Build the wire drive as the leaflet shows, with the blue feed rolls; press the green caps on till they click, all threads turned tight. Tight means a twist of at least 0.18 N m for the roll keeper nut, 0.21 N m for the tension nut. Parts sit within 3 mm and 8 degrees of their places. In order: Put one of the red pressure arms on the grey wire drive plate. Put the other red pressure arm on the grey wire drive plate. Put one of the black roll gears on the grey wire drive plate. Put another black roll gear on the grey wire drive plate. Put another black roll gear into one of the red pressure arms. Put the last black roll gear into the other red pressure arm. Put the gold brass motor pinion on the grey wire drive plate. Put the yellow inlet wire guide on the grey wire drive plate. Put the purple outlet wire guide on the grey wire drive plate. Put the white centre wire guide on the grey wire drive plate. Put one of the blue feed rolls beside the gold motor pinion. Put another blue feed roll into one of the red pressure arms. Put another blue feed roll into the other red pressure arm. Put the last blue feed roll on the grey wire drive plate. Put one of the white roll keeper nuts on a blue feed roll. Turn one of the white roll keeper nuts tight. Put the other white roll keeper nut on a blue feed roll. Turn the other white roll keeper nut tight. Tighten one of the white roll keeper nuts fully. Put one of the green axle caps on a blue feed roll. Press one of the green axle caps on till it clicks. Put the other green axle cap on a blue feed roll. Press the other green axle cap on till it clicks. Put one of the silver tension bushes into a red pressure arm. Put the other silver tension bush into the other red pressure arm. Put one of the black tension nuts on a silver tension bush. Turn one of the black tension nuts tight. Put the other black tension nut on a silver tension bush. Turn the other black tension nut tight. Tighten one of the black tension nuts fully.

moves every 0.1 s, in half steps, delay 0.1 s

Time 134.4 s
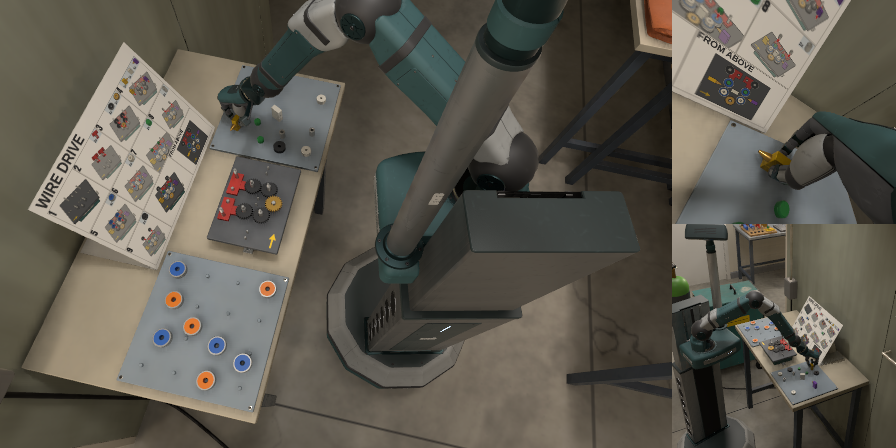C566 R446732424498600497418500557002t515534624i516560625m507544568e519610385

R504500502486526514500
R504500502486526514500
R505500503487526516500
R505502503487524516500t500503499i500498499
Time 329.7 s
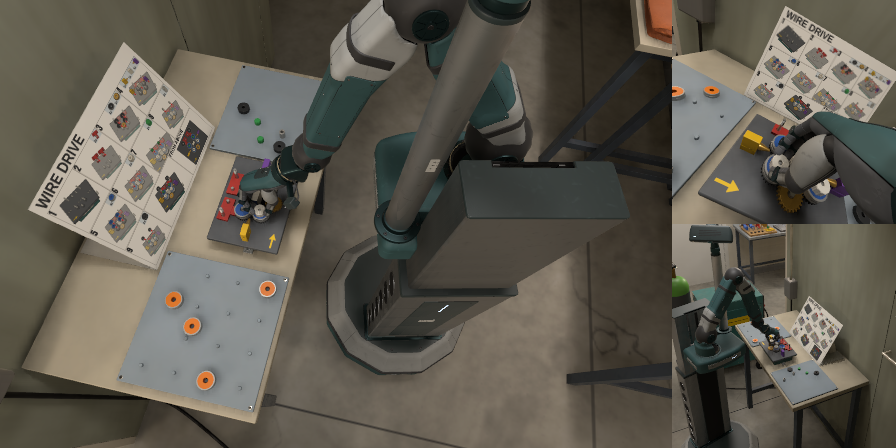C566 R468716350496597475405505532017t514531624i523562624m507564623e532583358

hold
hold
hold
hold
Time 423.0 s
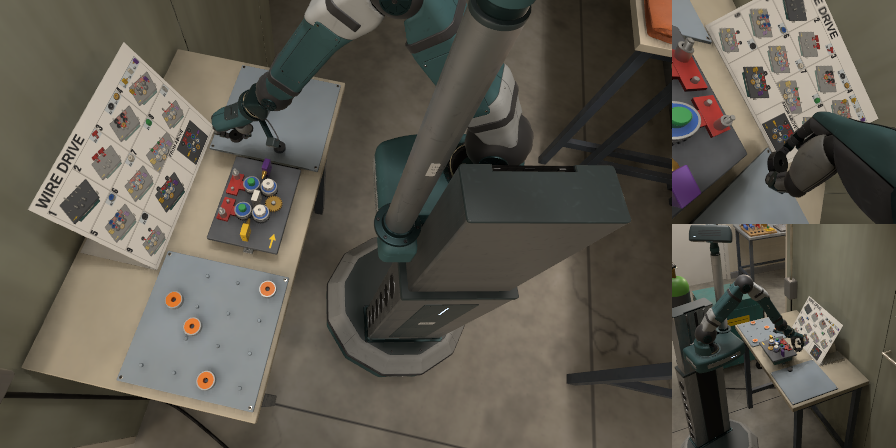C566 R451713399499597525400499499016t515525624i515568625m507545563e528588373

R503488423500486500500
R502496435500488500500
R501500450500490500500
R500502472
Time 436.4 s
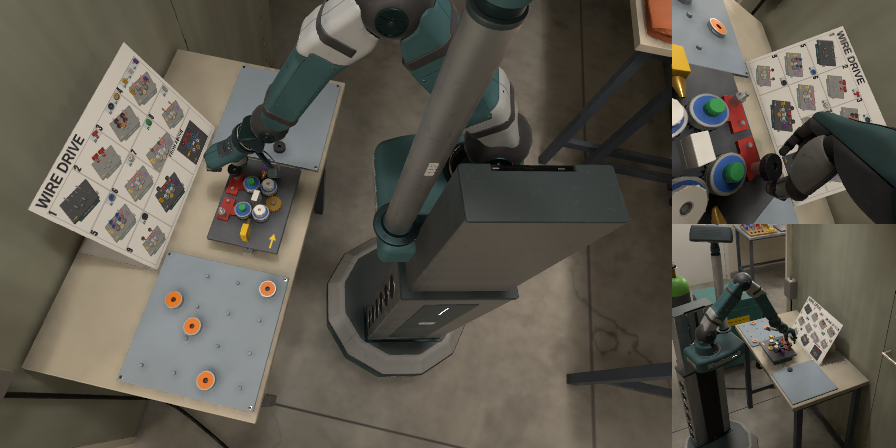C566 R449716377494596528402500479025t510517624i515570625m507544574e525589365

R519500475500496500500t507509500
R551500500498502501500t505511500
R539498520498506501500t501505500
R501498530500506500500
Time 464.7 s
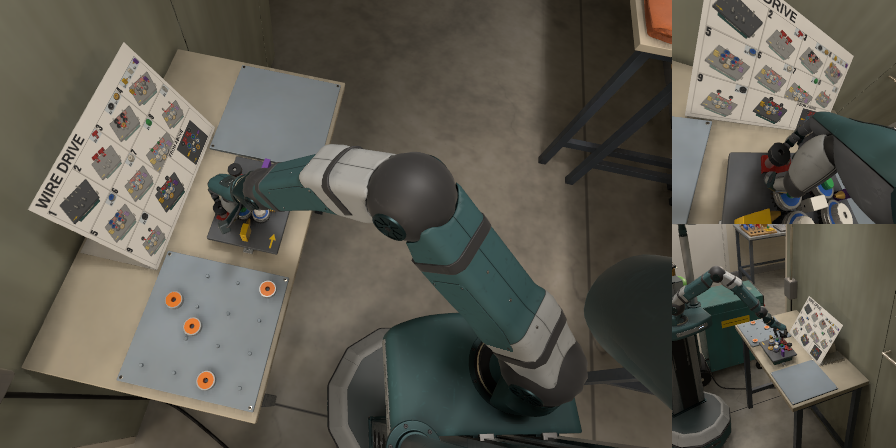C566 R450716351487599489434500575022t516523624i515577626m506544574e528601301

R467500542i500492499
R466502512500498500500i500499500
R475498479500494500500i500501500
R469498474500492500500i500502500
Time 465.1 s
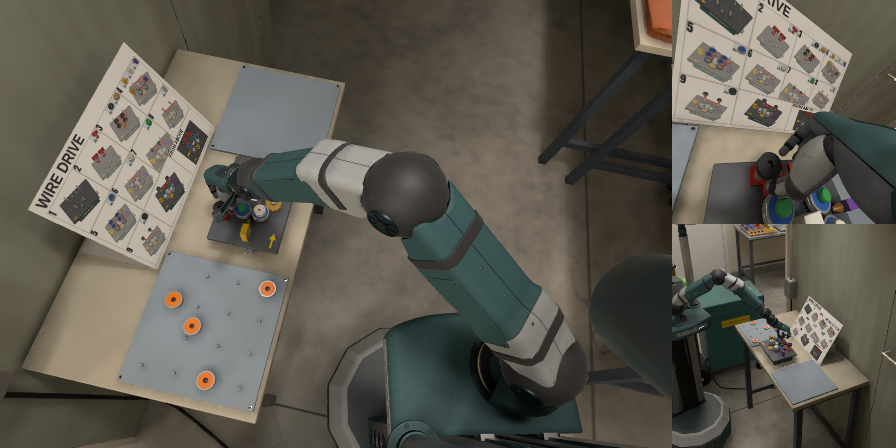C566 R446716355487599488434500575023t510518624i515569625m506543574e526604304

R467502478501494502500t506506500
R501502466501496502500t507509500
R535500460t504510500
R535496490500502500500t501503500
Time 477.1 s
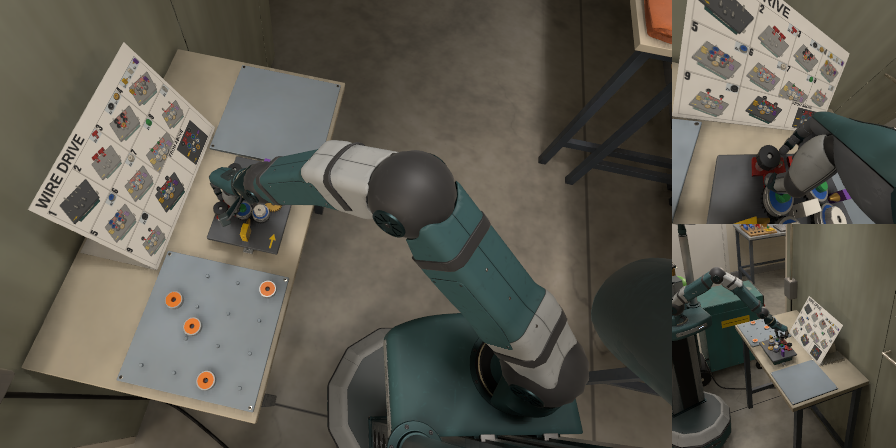C566 R449716354487599489435500576020t515523624i515571625m506544574e528603303

R480500501500498500500
R480500475500494500500
R468500472500494500500
R463500479500494500500t507504500
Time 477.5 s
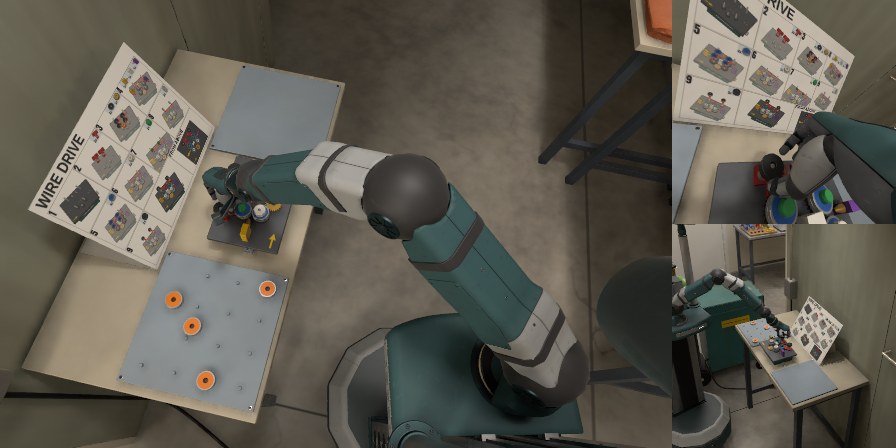C566 R445716354488599489433500574024t508518624i515571625m506544574e526605303

R491500466501496502500t510508500
R529498456501498502500t508512499
R538498483500502500500t502505500
R528498519500506500500t499500500
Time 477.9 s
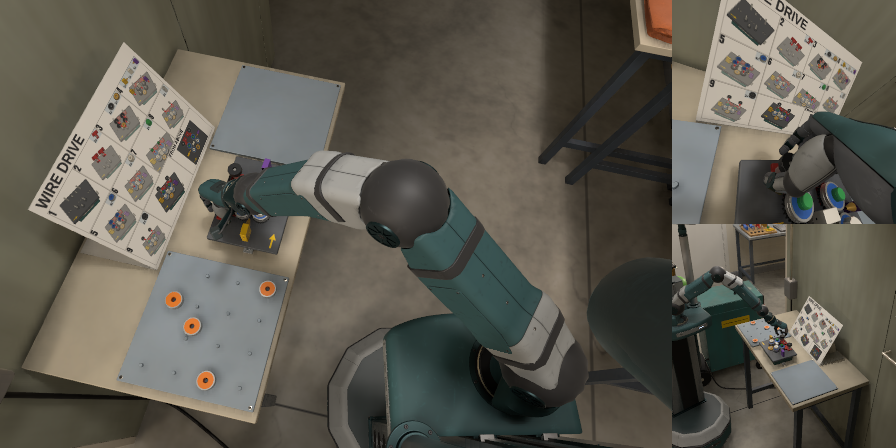C566 R446716346487599489431500572019t517524624i515573626m506544574e526602300

R532502528499508498500
R542500528499508498500t498498500i499495499
R514500537500506500500i499491499
R472500545500504500500i500491499
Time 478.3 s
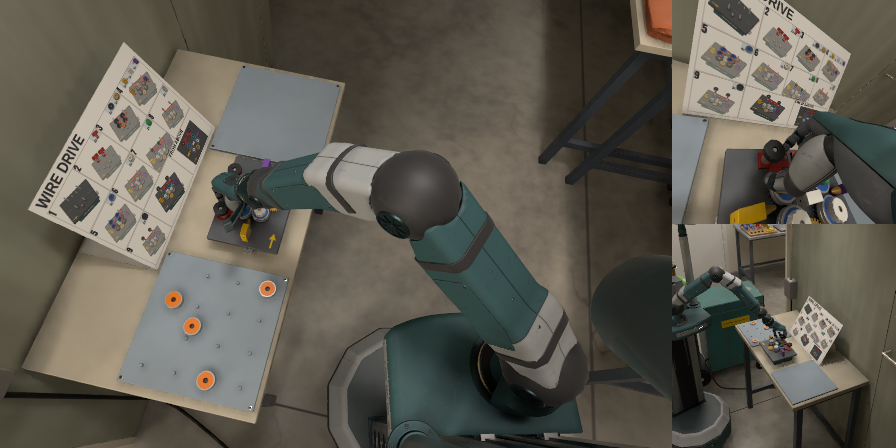C566 R451716352487599489435500576021t516523624i515574625m506544574e528601302

R461502518499498498500i500498500
R475500481500494500500i500501500
R470498472501494502500t504504500
R464500477501494502500t508505500
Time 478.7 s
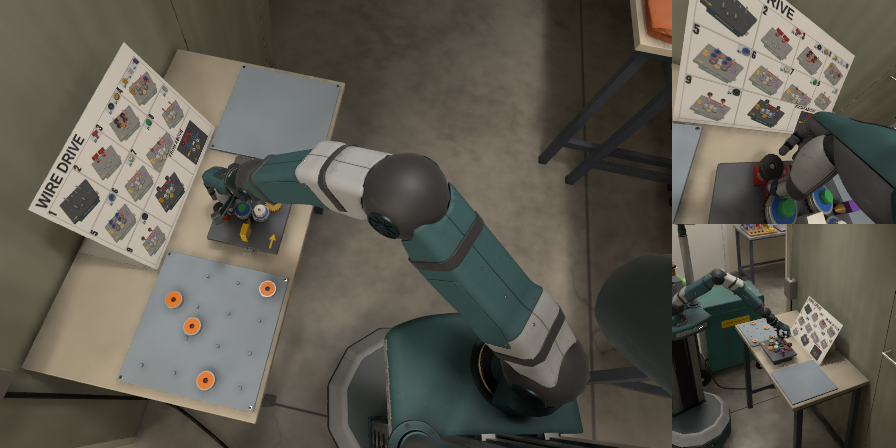C566 R445716353488599488433500575024t509518624i515570625m506543574e526605303

R492500468t509508500
R530500458500498500500t507511499
R538498483500502500500t501504500
R525498519500506500500t498500500
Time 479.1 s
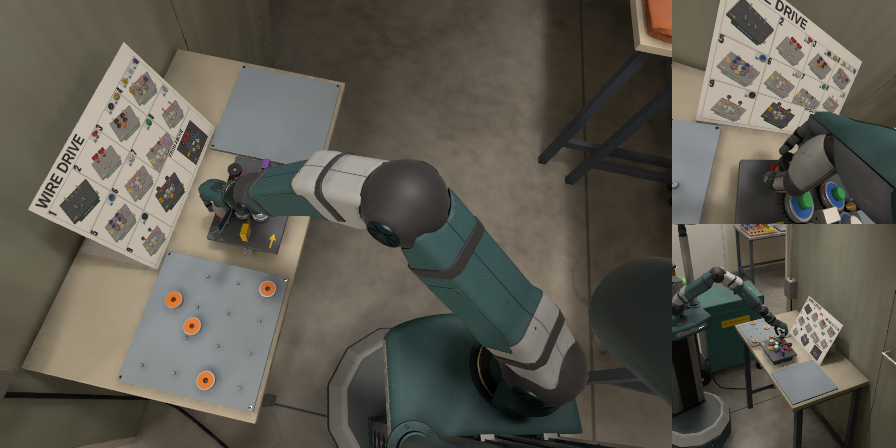C566 R446716346487599488431500573019t518524624i515574626m506544574e526602300

R531502529499508498500t497498500
R544500524t498498500i499495499
R525498521500504500500i499491499
R490500523i500491499
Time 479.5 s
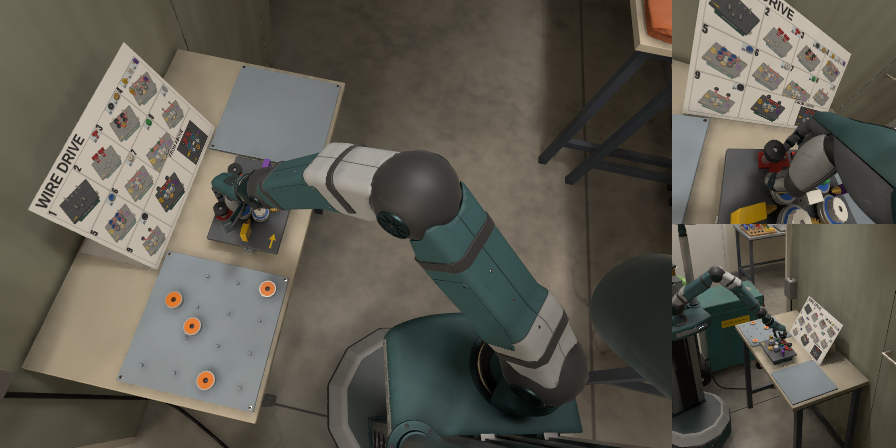C566 R452716351487599489434500575022t515523624i515575625m506544574e528601302

R482502516i500495500
Ri500500501
Ri500502500
Ri500502500
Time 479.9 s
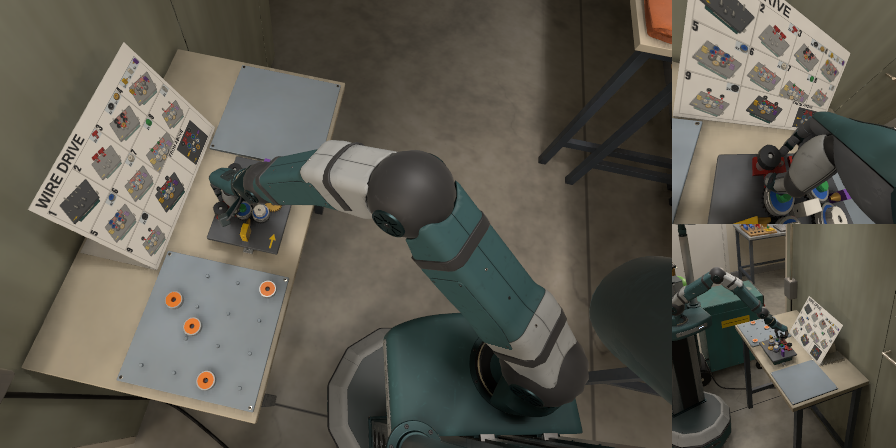C566 R449716354487599489435500576019t515522624i515570626m506543574e527603303

R498498501
R498488501
R501476502
R502482499
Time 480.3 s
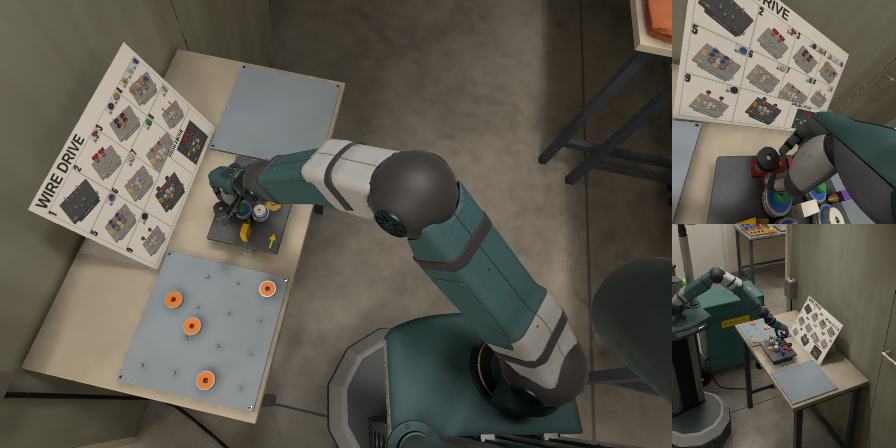C566 R449714354487599489435500576020t515522624i515571625m506544574e528602303

hold
R500500500
hold
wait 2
Rt500499501i500502501m500500501
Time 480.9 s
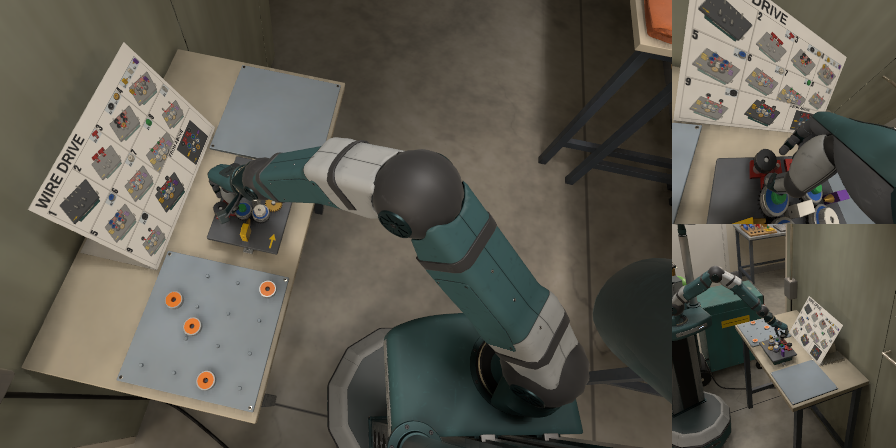C566 R449713354487599489435500576020t515522624i515571625m506544574e529601302

Rt500492501i501509501m499500510
Rt500482502i503517502m498514535
Rt500471499i505527499m499537546
Ri505521498m499558538
Ri506516497m502551517
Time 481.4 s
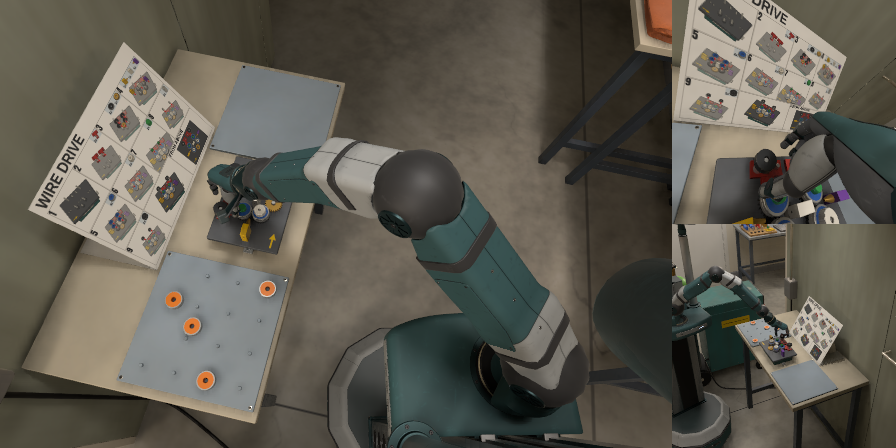C566 R449713354487599489435500576051t515505626i518589627m505555608e529601302

Rt500491498
Rm502511499
Ri501502500
R500498500503494498500t500511501i500485501m500488500
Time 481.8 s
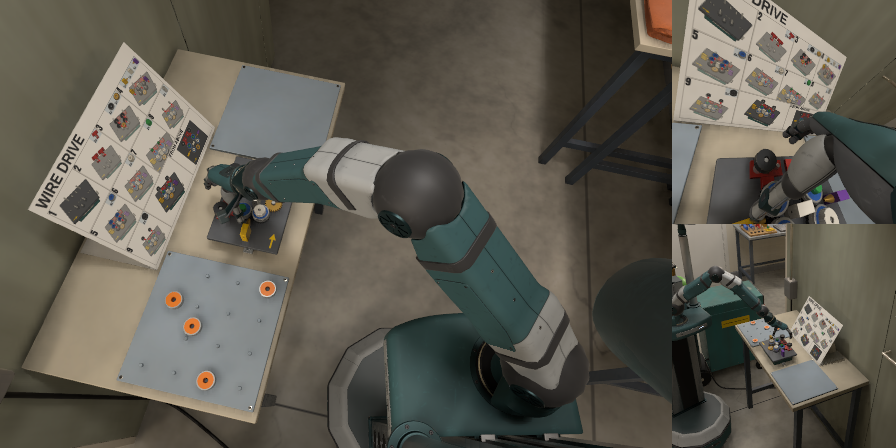C566 R449713354487599489435500576096t515489623i524604624m506605625e529601302

R499494498508482491500
R495492497512474486500t500515501m500488500
R493492495513472484500t500512500i500490499m500488500
R493494495513470484500t500512500i500489500m500488500
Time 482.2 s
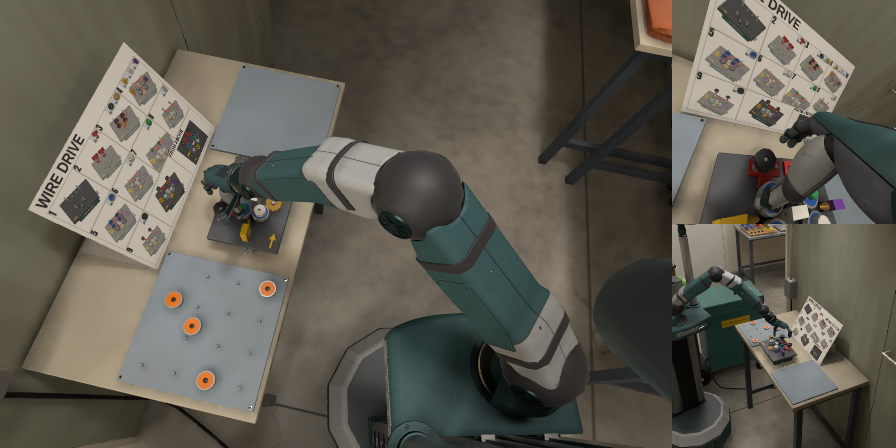C566 R449712354494600493427500568077t515500625i524590626m506594625e528601302

R492496493514470486500t500512500i500488500m500488500
R491498492513472487500t500511500i500495500m500488500
R493498491513472487500t500508500i500495500m500495500
R493500491512470486500t500502500m500495500
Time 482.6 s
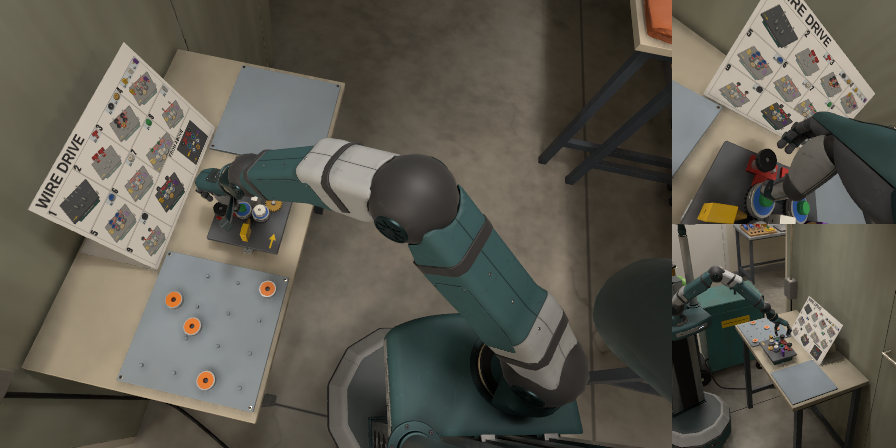C566 R448711353506600504413503550049t515514625i524578625m506579625e527601301

R494502492512470486500t500502500i500497500m500498500
R492502493513470487500t500505499i500497499m500495499
R491502492513470487500t500502500i500499500m500499500
R494502492510478490500
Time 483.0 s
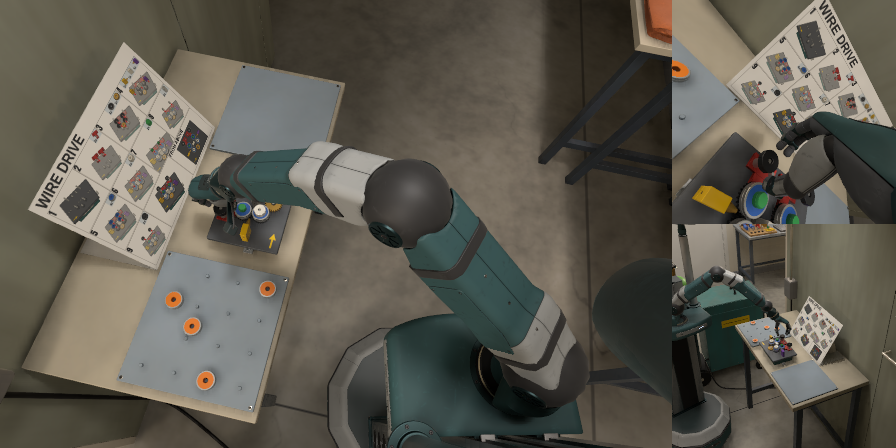C566 R446711352514598516405509529040t515519624i524574625m506574625e526602300

R498500497505490496500
R500500500m500501500
hold
hold
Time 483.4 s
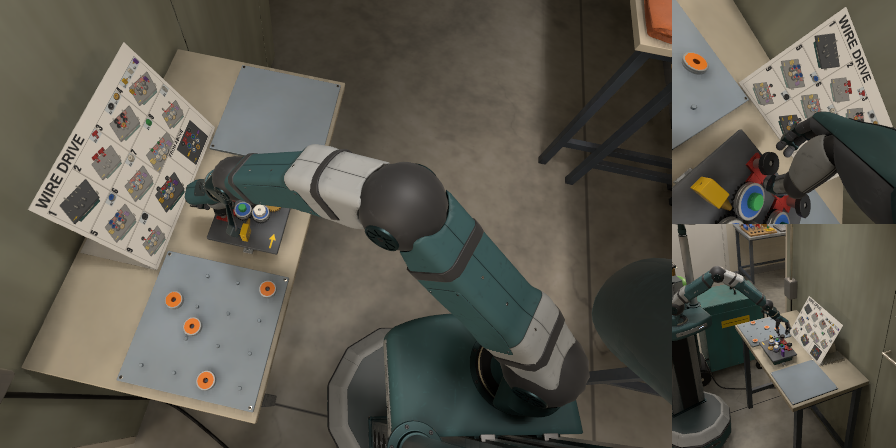C566 R446712351516596522403512520039t515519625i524574625m506574625e525603299

R502510499
R503520498
R502524499
R502522499
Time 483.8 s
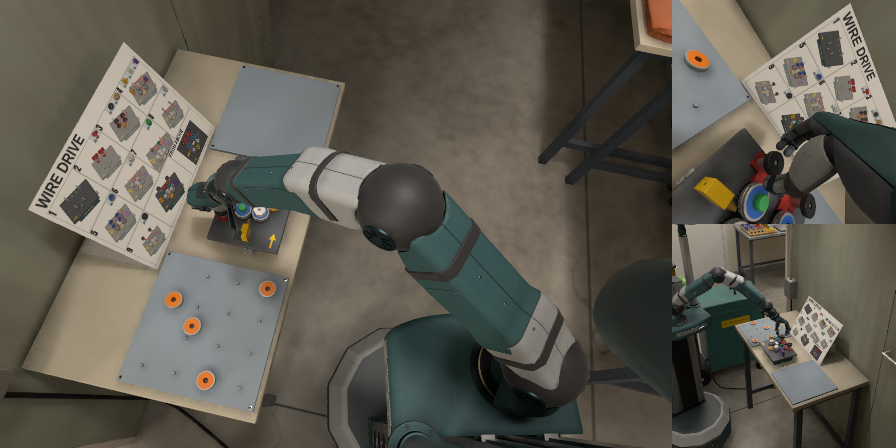C566 R446714351516596522403512520040t515519625i524574625m506574625e524604300

R502514499
hold
hold
Rt500506500i500495500m500495500
hold
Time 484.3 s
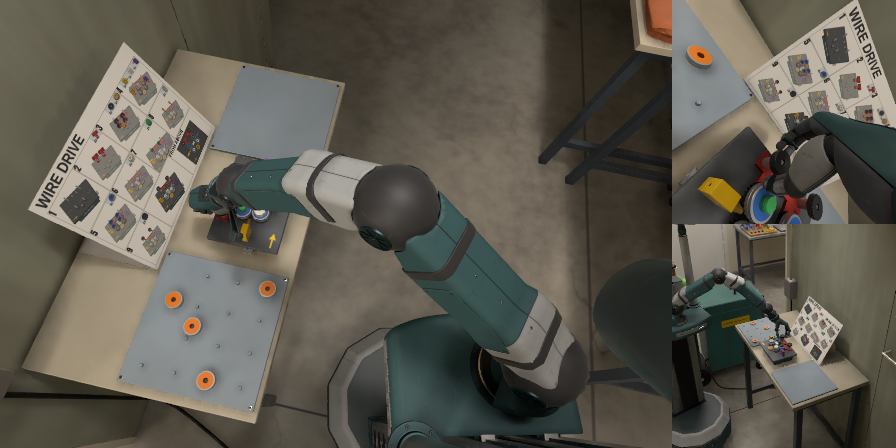C566 R446717351516596522403512520040t515519625i524574625m506574625e523605300

Ri500495500m500495500
Rt500505500i500495500m500495500
Rt500505500i500495500m500495500
Rt500501500i500499500m500499500
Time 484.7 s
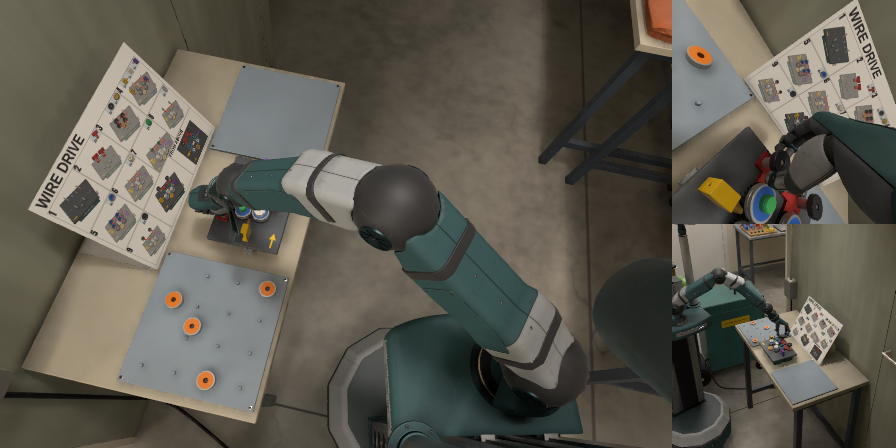C566 R446717351516596522403512520028t515525625i524568626m506568625e523605300

Rt501513496i499494498m500495498
Rt502525491i498488496m499489495
Rt503533486i498484494m499485493
R500498503496508501500t504531488
R498496504491514502500t504531488i498484495m500484494
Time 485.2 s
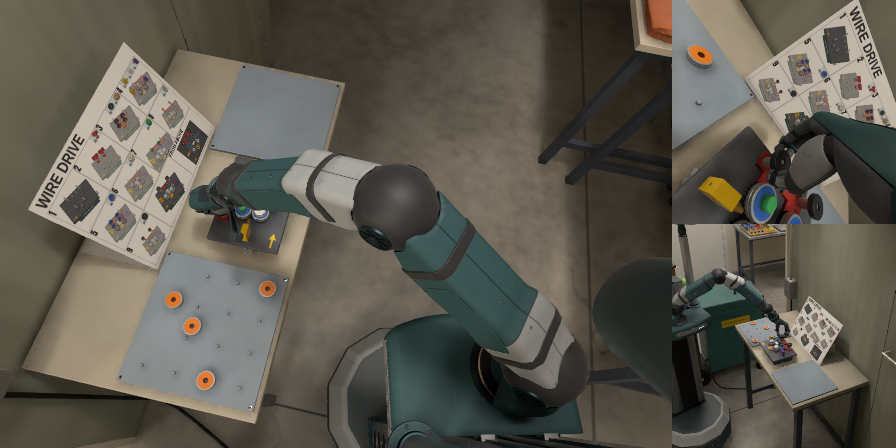C566 R446717351516596522403512520024t515528624i524566625m506567625e523605300

R498496504490518503500
R500496503490518503500t504532487
R500496503491520505500
R500496503489520506500
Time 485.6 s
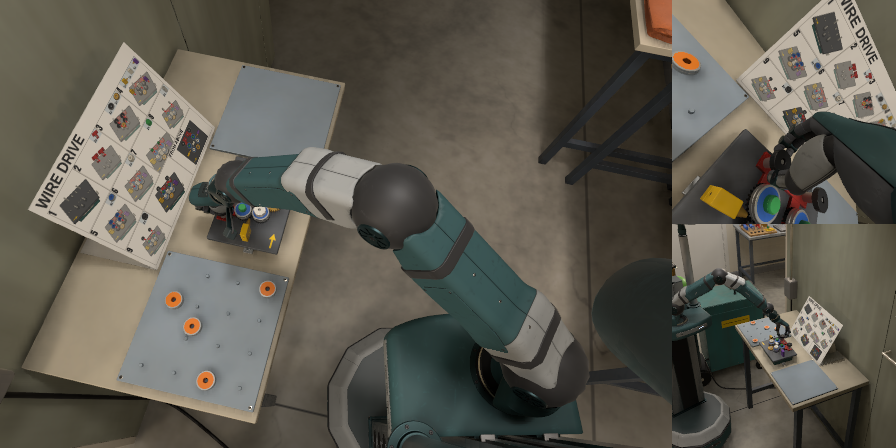C566 R446717351517598513406513530023t514528624i524566625m507567624e523606301

R500496503491520505500
R501496504491520505500t508532487
R501496504489520506500
R501496504489520506500
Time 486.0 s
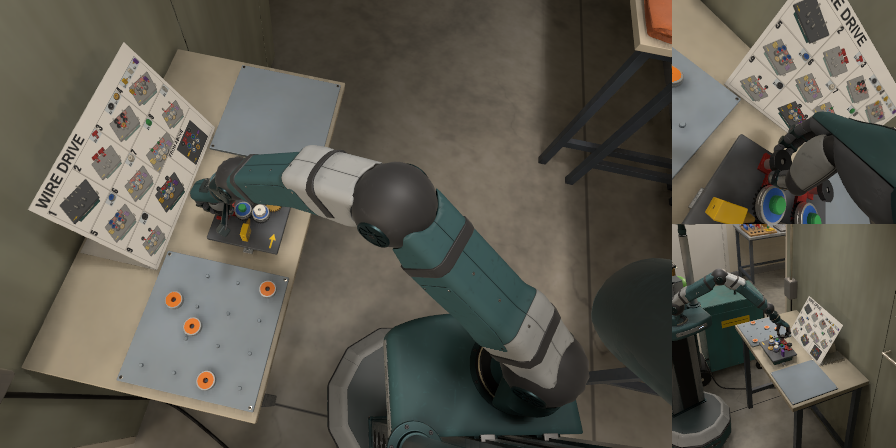C566 R446717351515599503410512543023t512528624i524565625m507568625e523607302

R501496504491520507500
R501496504491522507500
R501494504491522507500
R501494504493520508500t510531487
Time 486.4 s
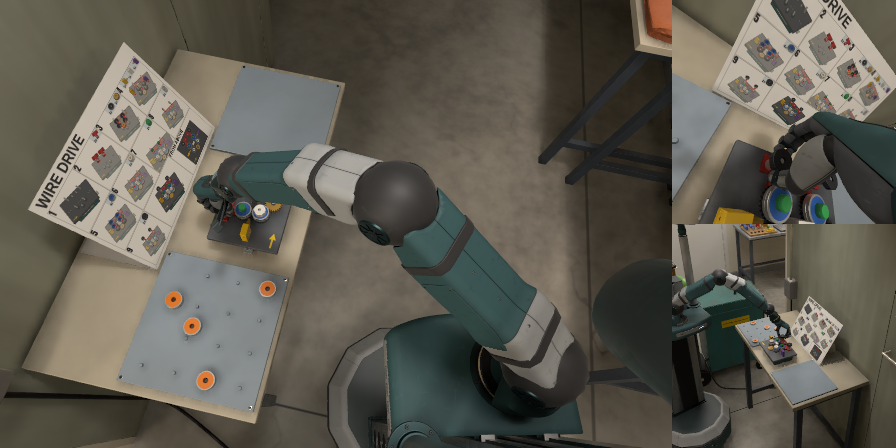C566 R446718351511599493418513555023t512529624i525566625m507567625e524607302

R501494504495520509500
R499494506493520511500
R501492507493522511500i497483494
R501490507493520511500
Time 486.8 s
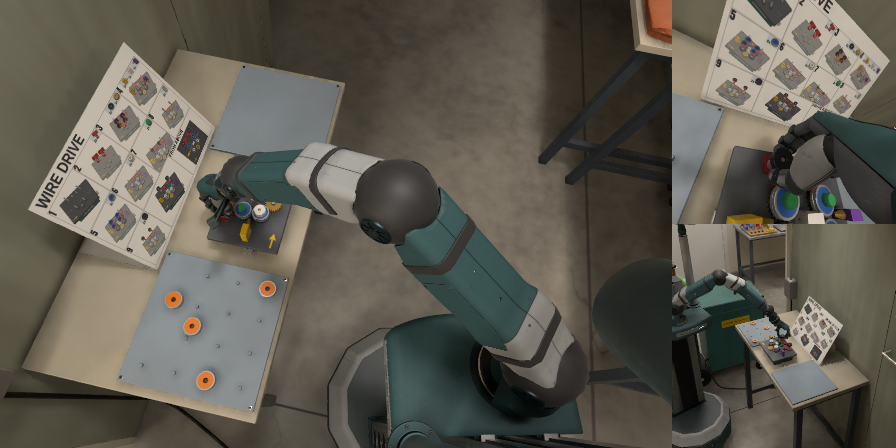C566 R446718351505599486426513566020t514530623i525565625m507565625e524607303

R501490507495520509500
R502490509495520509500
R502490509496520511500
R502490509496518511500t510530488m499489495
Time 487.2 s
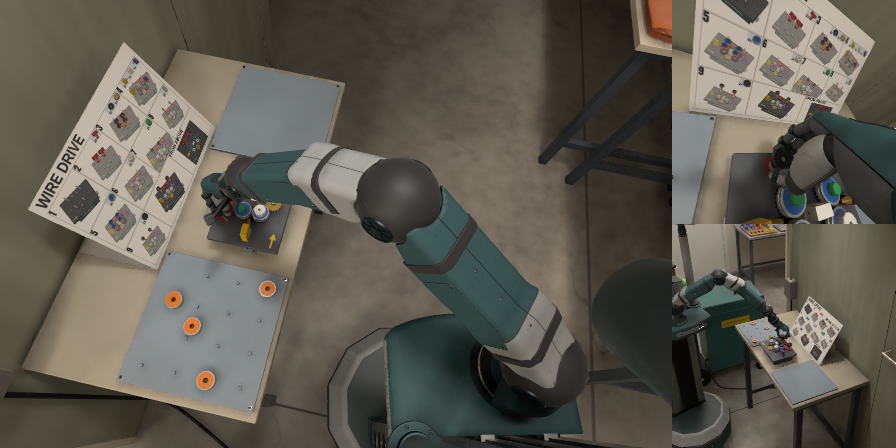C566 R446718350497598480435513575019t514530623i525565625m507563624e525606303

R503490510496518511500
R503490510496518511500
R502488509498512507500
R502488509
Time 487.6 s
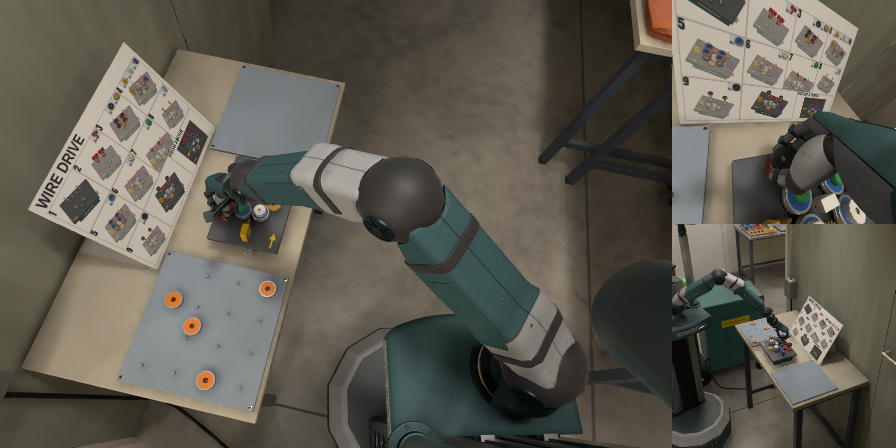C566 R446718350489597477443513581018t513531623i525565625m507563624e525605303

hold
Rt512530487i495483494
hold
Rt510523492i497487496m499492497
Rt503508498i500495499m500497499
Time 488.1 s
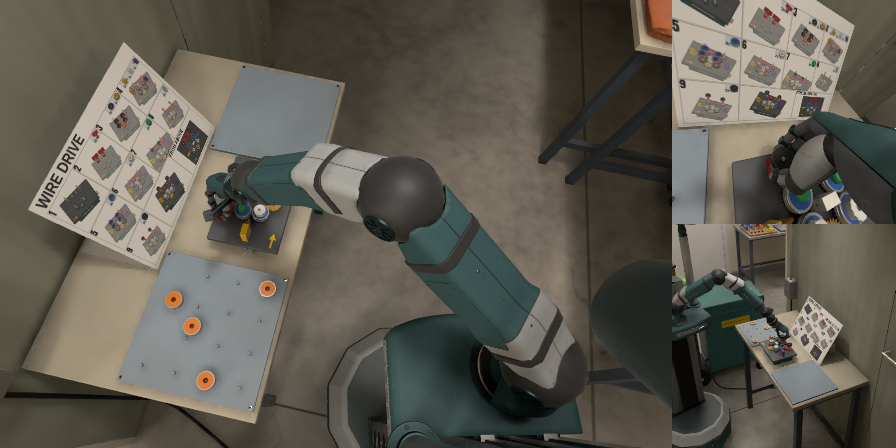C566 R446718350487596476445513583018t513531623i525565625m506563624e525605303

Rt500499500i501501500m500501500
Rt500497500i501503500m500503500
Rt500496500i500505500m500505500
R504494505501502502500t502492500i499509500m500510500
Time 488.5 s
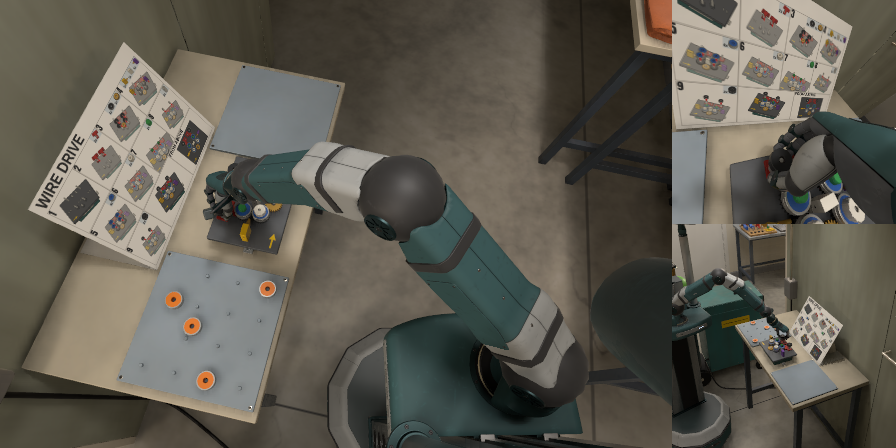C566 R446717351486596476446513583026t513526624i526568625m506566625e525605303

Rt502492500m500510500
R502502499500500500500t502493500i499503500m500507500
Rt501498501m500502501
Ri499499500
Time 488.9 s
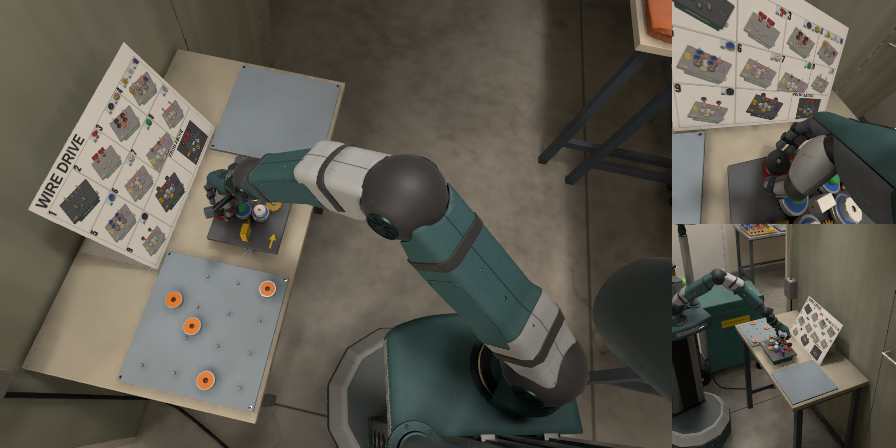C566 R447717352485596477446512583043t515518624i525575626m506576625e526605303

Rt500502500m500499500
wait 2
R500498500506486495500
R497498500513474490500
R496498498515470490500
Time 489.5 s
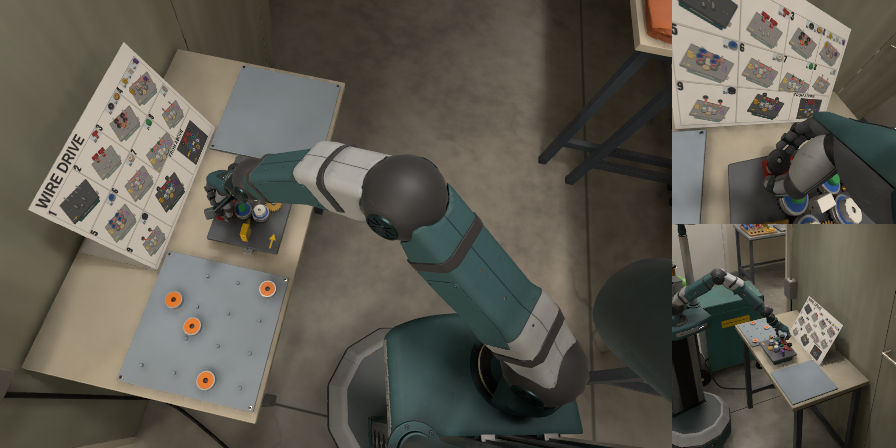C566 R447717351488597478443511581040t515519624i524575626m506575625e526605303

R498498497515468490500
R498498497517468489500
R498500497515468490500
R498500497514470489500
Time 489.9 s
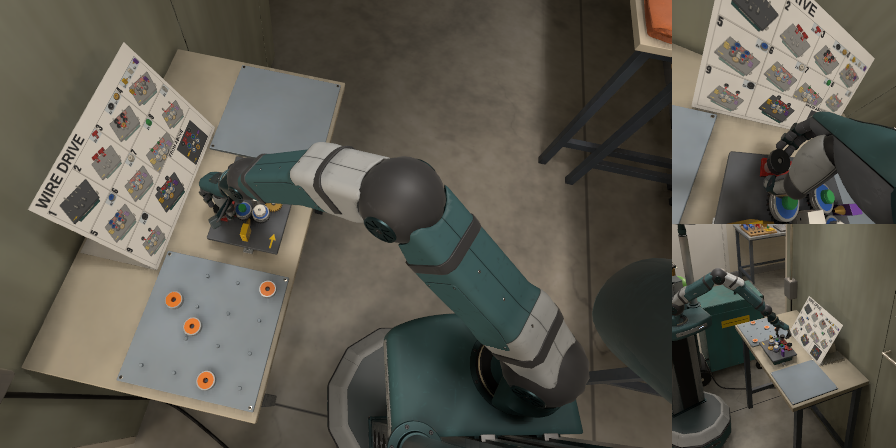C566 R446717351500599489426508567040t515519624i524575626m506575625e525605302

R498498497514470489500
R499498496515468490500
R499500496515468490500
R499500496514470489500
